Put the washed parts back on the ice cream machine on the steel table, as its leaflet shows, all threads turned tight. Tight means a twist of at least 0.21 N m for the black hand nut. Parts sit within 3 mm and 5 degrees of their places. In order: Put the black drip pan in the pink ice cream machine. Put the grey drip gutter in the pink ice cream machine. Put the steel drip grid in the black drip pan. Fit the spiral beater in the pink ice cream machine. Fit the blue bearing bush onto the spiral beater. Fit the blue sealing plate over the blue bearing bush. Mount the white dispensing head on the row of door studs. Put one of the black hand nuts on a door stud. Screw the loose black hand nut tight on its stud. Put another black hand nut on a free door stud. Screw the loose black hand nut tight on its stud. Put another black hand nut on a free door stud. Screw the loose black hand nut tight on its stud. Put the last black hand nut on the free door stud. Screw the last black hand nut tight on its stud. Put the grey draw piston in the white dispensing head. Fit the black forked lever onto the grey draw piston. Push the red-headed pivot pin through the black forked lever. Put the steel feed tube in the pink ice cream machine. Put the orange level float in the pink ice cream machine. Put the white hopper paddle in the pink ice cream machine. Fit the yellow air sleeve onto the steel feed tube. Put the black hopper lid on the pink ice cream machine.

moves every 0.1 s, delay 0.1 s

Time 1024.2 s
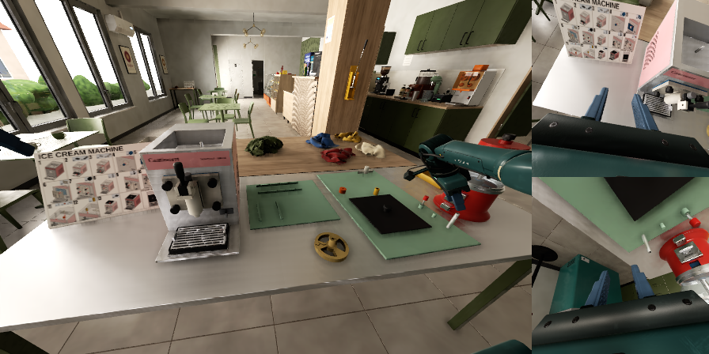C530 R653591361554582483531500595039e609535297 L381531327487576563598500520043e369518225

B505471516
B505472516
B505473515
B504474514
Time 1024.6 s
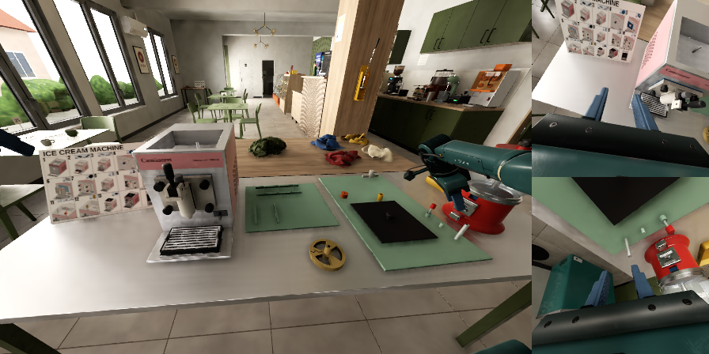C530 R653591361554582483531500595039e609535297 L381531327487576563598500520043e369518225

B504476514
B504478513
B504479512
B503480511
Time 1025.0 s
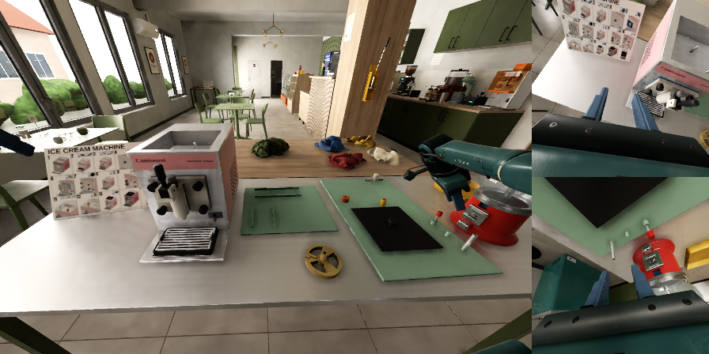C530 R653591361554582483531500595039e609535297 L381531327487576563598500520043e369518225

B503482510
B503484509
B503486508
B502487507
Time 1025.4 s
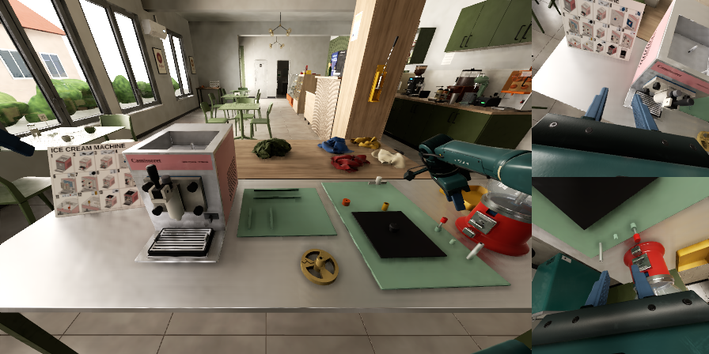C530 R653591361554582483531500595039e609535298 L381531327487576563598500520043e370518225

B502489506
B501491505
B501492504
B501494503
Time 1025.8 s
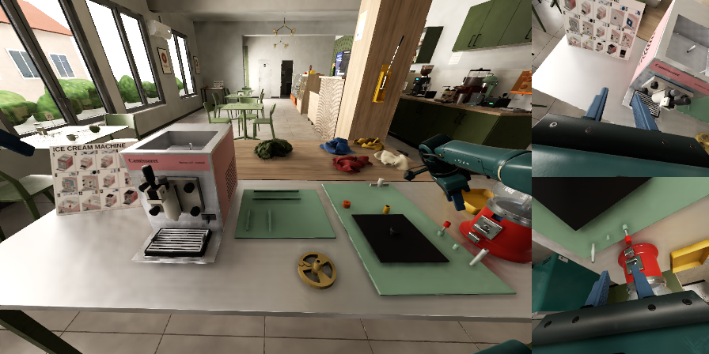C530 R653591361554582483531500595039e609535298 L381531327487576563598500520043e370518225

B501496503
hold
hold
hold
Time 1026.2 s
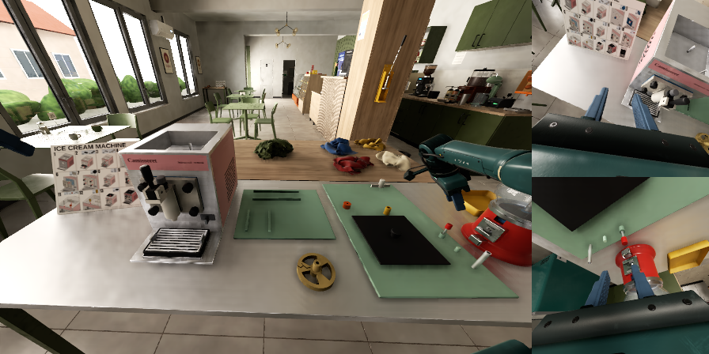C530 R653591361554582483531500595039e609535297 L381531327487576563598500520043e369518225

hold
hold
R502513505
R504527510500499500500e488518514
R504533512e484524518
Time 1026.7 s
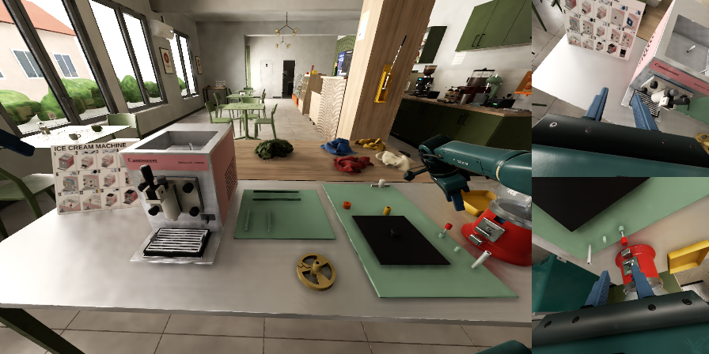C530 R653595362554582483531500595039e606539301 L381531327487576563598500520043e369518225

R504530511500499500500
R502517507
hold
R500500500
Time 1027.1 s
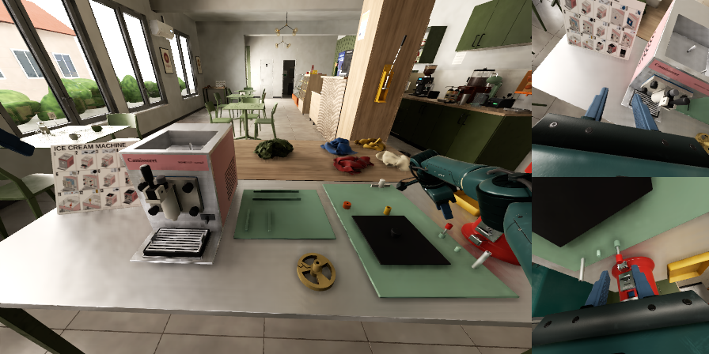C530 R655604366554582483530500595039e601546305 L381531327487576563598500520043e369518225

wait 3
R500500500
hold
hold
R506509498
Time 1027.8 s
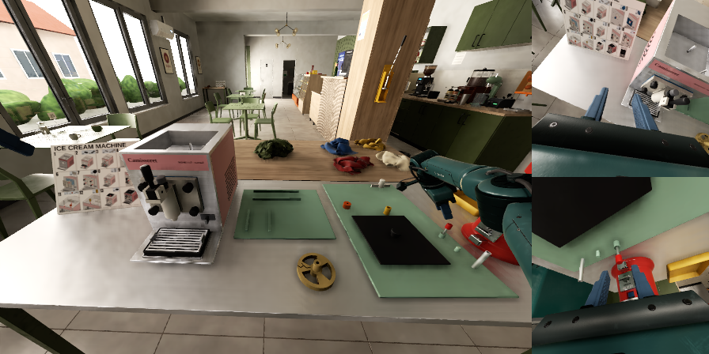C530 R655604366554582483530500595039e601545305 L381531327487576563598500520043e369518225

R511518495
R512520494500499500500
R511517495
R509513497
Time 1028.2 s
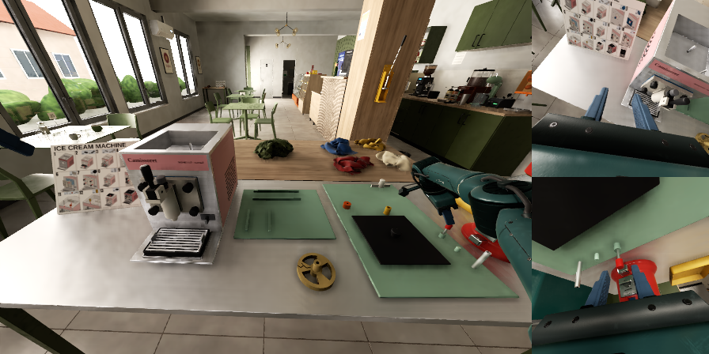C530 R659611364554582484529500596039e600551305 L381531327487576563598500520043e369518225

R506510498
R506510498
R505509498e478523511
R503505499e481517509
